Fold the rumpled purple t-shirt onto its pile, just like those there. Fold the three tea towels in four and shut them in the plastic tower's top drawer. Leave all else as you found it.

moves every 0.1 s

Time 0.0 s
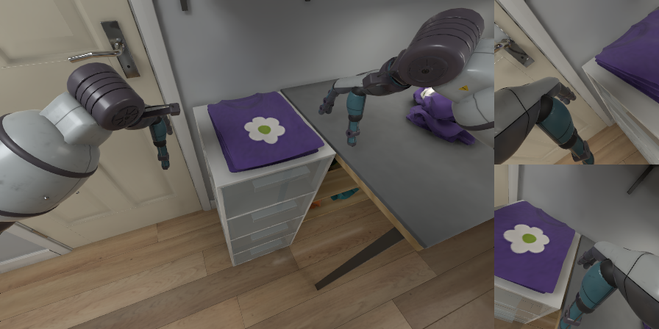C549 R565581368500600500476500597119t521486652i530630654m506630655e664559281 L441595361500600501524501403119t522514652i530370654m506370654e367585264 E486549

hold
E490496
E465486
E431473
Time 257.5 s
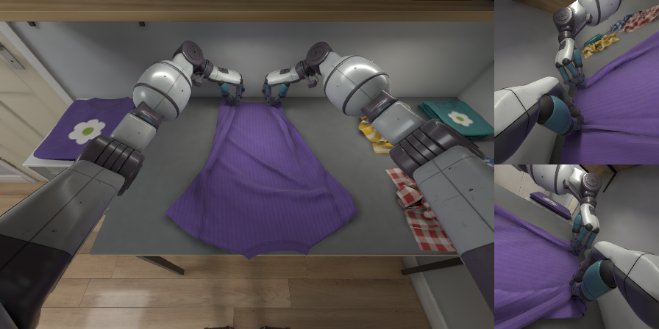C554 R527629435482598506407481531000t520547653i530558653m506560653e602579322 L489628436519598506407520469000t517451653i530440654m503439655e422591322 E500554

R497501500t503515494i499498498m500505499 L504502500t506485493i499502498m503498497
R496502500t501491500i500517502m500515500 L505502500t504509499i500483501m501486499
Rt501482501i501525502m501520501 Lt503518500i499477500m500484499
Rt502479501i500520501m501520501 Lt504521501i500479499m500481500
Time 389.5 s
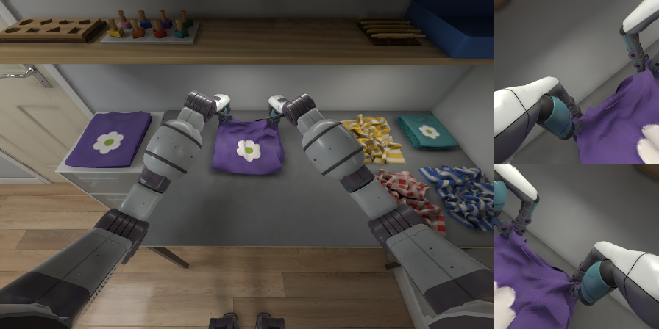C554 R531647427494596527481472594000t522543653i530561655m504558653e601624294 L476646429505596527481527406000t520456653i530435656m504441654e418630293 E500554

R501487488510500502500 L499487489510500498500
R500488488509500502500 L499488488510500498500
R500488488509500502500 L499487488510500498500
R501488489510500502500 L499488489510500497500
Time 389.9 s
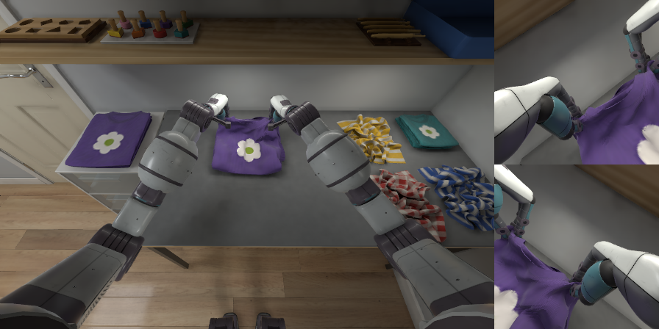C554 R531641422492591540482459589000t522543653i530561655m504557653e604628286 L476639425508591541482542411000t520456653i530435656m504441654e415635284 E500554

R501488489510500502500 L499488490509500497500
R500493493506500501500 L499493493
L500498497502500500500
R500501501
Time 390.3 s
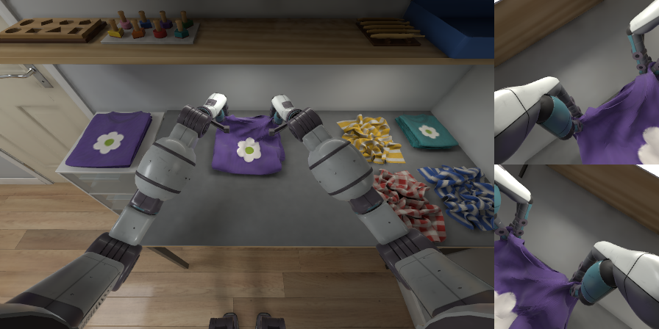C554 R531638420491588547482452586000t522543653i530562655m504557653e605631281 L476636423509588547482548414000t520456653i530435656m504441654e414638279 E500554

hold
hold
hold
hold
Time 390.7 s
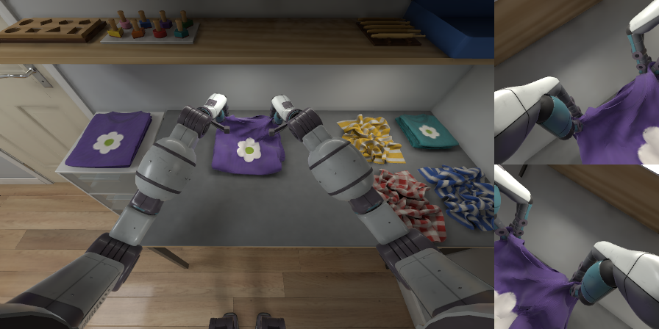C554 R531638420490588547482452586000t522543653i530562655m504557653e605631280 L476637423509588547482548414000t520456653i530435656m504441654e414638279 E500554

hold
hold
R500493493503500501500 L499493493503500499500
R500486485506499501500 L499486485506501499500
R500483480507499501500 L499482480507501498500
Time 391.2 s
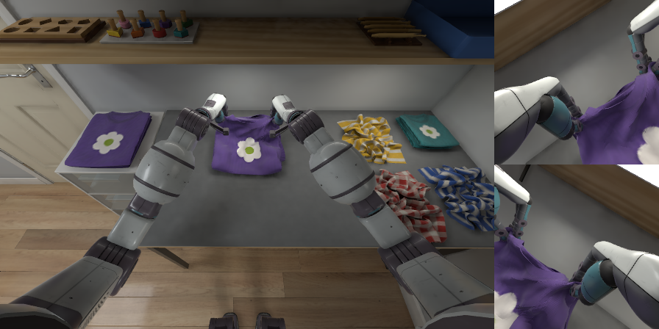C554 R531635417489586550482449584000t522543653i530562655m504557653e607632277 L475634420510586550482551416000t520456653i530435656m504441654e412639275 E500554

R500482481507499502500 L499482480507501498500
R500484483506499502500 L499484481506501499500
R501485484506499501500 L499485483506501499500
R501484483507499501500e509502484 L499484483507501498500
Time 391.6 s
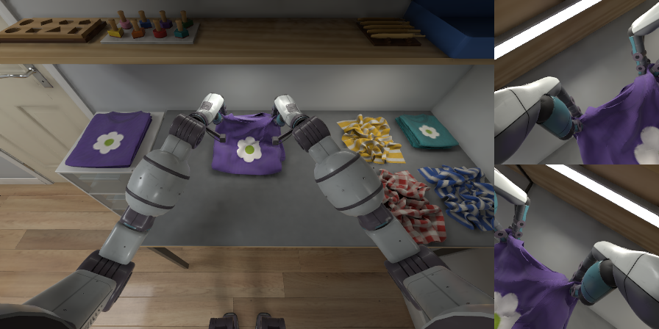C554 R531628410487580558482440578000t522543653i530562655m504557653e609635270 L475626412513580558482560422000t520456653i530435656m504441654e410641267 E500554

R500484482507499502500e508503483 L499484482507501498500
R500483482507499502500e505504483 L499483481507502498500
R500483483506498502500e503505483 L499483482506502499500
R500484483506498501500e502504483 L499484482506501499500
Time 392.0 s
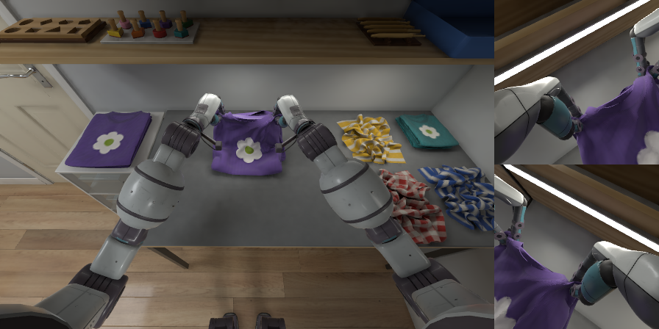C554 R531620403484574565482433572000t522543653i530562655m504557653e612636263 L475619405516574565482567428000t520456653i530435656m504441654e407643260 E500554

R500485483506499501500e502504483 L500484482506501498500
R500485482 L500484482
R500484482 L500484482501500500500
R500483483 L499484482
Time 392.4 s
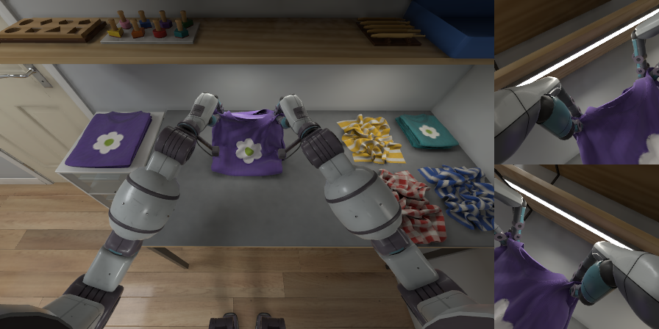C554 R531613396482570569482429568000t522543653i530562655m504557653e613637257 L475611397518570569482572432000t520456653i530435656m504441654e406644254 E500554

R500485483499500500500 L499486482499500500500
R500485482 L500484482498500500500
R500484482498500499500 L500484482
R500484482 L500484482499500501500
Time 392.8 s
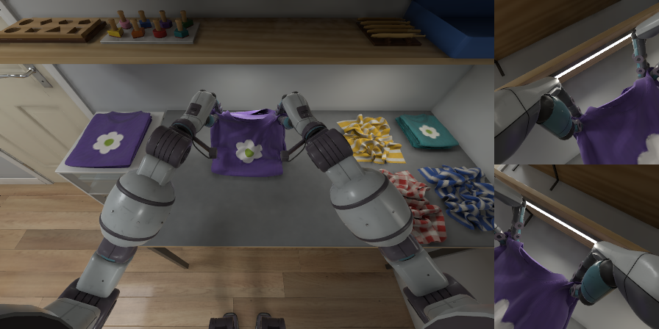C554 R532606388483571568482430569000t522543653i530562655m504557653e616635255 L475605389518571568483570431000t520456653i530435656m504441654e404644252 E500554

R499484482 L500485482499500501500
R499485482499500500500 L500484482
R500485482498500500500e509494501 L500484482499500500500
R500484483 L500483482498500500500
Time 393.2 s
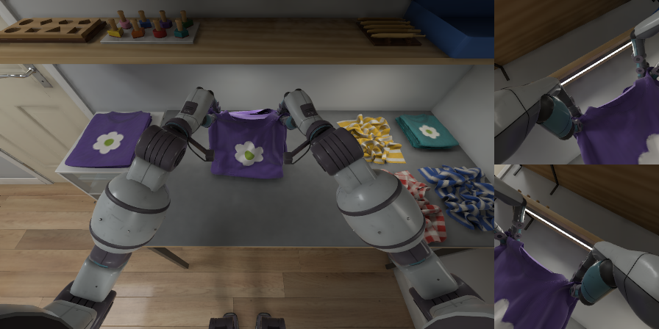C554 R531600380483572567482431570000t522543653i530562655m504557653e619634255 L475598381517572567482570430000t520456653i530435656m504441654e403643252 E500554

R500483484 L500483483
R500481486497499499500 L500482485497501501500
R500480487495499498500 L500480487496502502500
R500479489495498498500 L500478489495502502500
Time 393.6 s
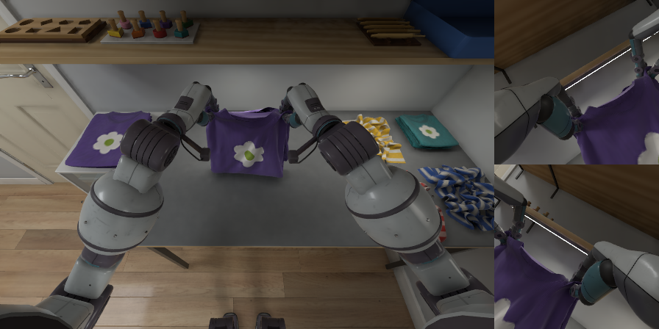C554 R531592374483575564481434572000t522543653i530562655m504557653e622631259 L475590375517575564480567428000t520456653i530435656m504441654e400641256 E500554

R500479490495498499500 L500479490494502501500e490487526
R500478490495498499500 L500477489495502501500
R500477490494498498500 L499478489495502502500
R500478490494498498500 L499478489495502502500
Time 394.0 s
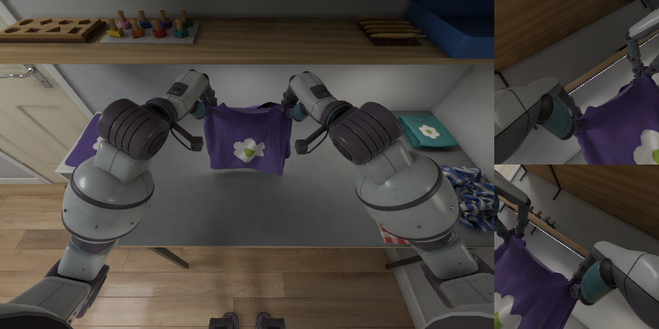C554 R531583369483580558477440576000t522543653i530562655m504557653e625625268 L475582369517580558477561424000t520456653i530435656m504441654e397636266 E500554

R500479491495499499500 L500479491495501501500
R500487494497499499500 L500487494497501501500
L500495497
hold
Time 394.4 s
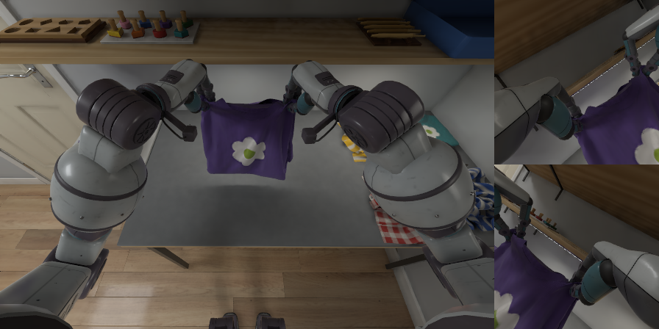C554 R531578366483582554475443579000t522543653i530562655m504557653e626621274 L475576366516582555475557422000t520456653i530435656m504441654e396632273 E500554

hold
hold
L500500501499500500500
hold
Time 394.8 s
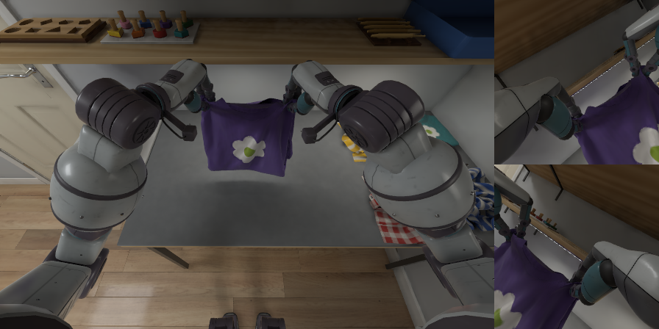C554 R531577366483582554475443579000t522543653i530562655m504557653e626621274 L475576367516583554475556421000t520456653i530435656m504441654e396632274 E500554

hold
hold
hold
hold
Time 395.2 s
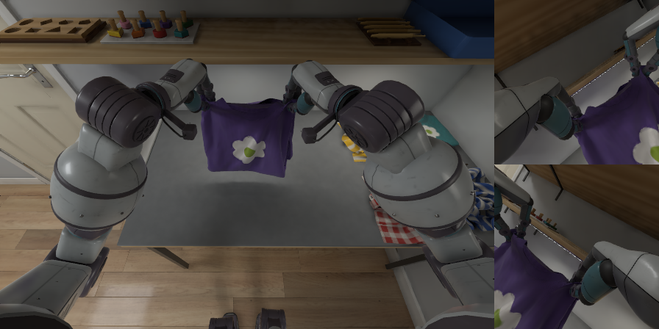C554 R531577366483582554475443579000t522543653i530562655m504557653e626621274 L475576367516583554475556421000t520456653i530435656m504441654e396632274 E500554

hold
hold
hold
B500502500
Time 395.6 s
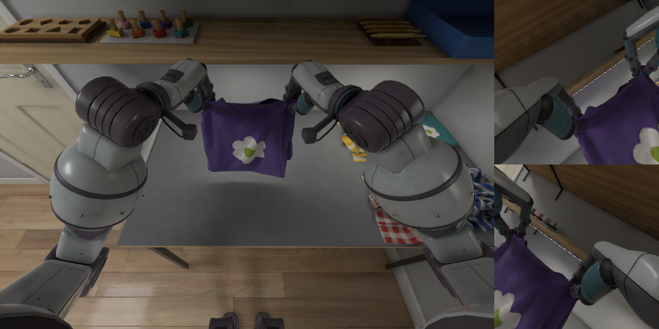C554 R531577366483582554475443579000t522543653i530562655m504557653e626621274 L475576367516583554475556421000t520456653i530435656m504441654e396632274 E500554

B500505500
B500507500
B500509500
B499512500
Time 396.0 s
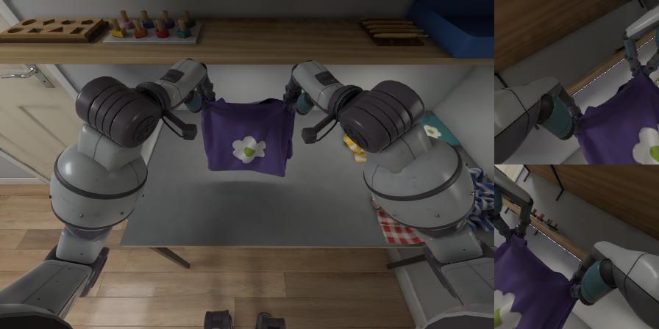C554 R531577366483582554475443579000t522543653i530562655m504557653e626621274 L475576367516583554475556421000t520456653i530435656m504441654e396632274 E500554

B499514500
B499516500
B500518500
B500520500
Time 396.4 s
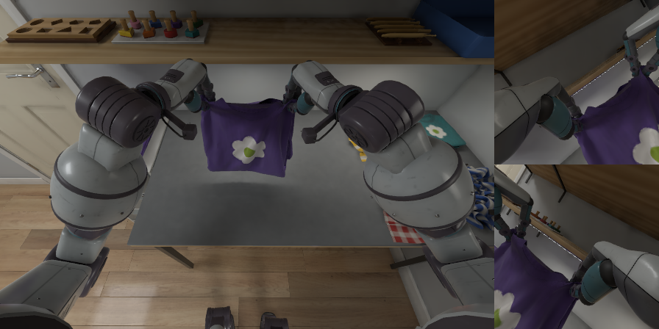C554 R531577366483582554475443579000t522543653i530562655m504557653e625621275 L475576367516583554475556421000t520456653i530435656m504441654e396632274 E500554

B499522500
B499524500
B499526500
B499528500
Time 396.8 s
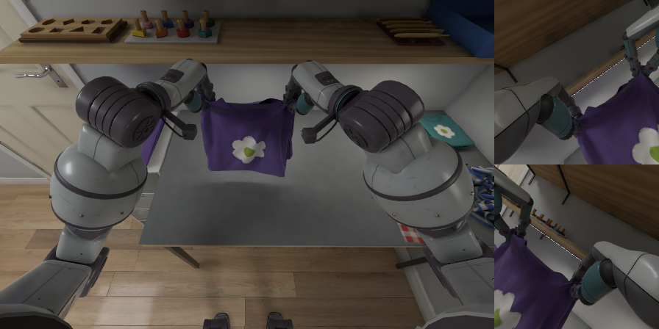C554 R531577366483582554475443579000t522543653i530562655m504557653e626621275 L475576367516583554475556421000t520456653i530435656m504441654e396632274 E500554

B499529500
B499531500
B499532500
R500500500 B499534500
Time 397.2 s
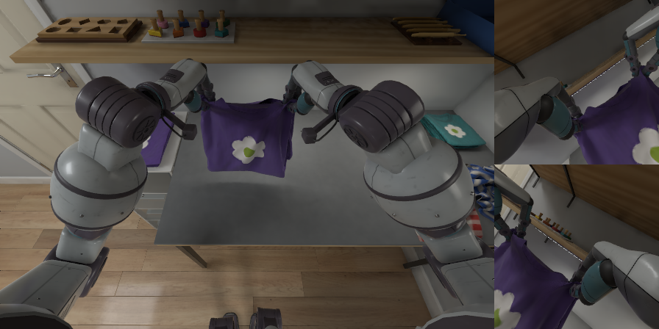C554 R531577366483582554475443579000t522543653i530562655m504557653e626621274 L475576367516583554475556421000t520456653i530435656m504441654e396632274 E500554

B499535500
B499536500
B499537500
B499538500
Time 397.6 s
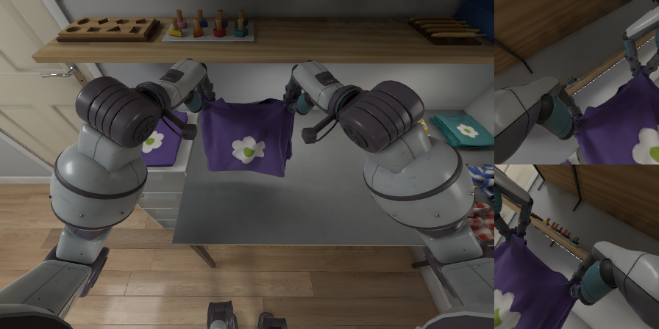C554 R531578366483582554475443579000t522543653i530562655m504557653e626621274 L475576367516583554475556421000t520456653i530435656m504441654e396632274 E500554

B499539500
B499540500
B498541500
B498541500
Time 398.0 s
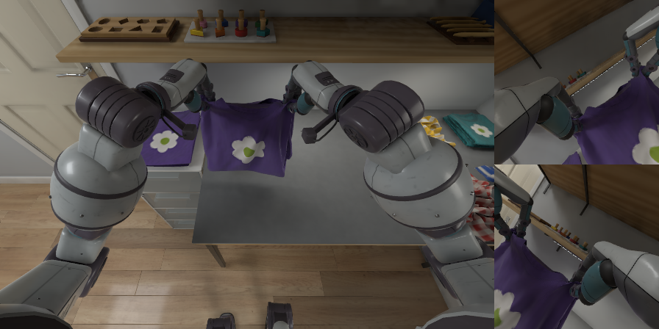C554 R531578366483582554475443579000t522543653i530562655m504557653e626621274 L475576367516583554475556421000t520456653i530435656m504441654e396632274 E500554

B499541500
B499541500
B499541500
B498541500
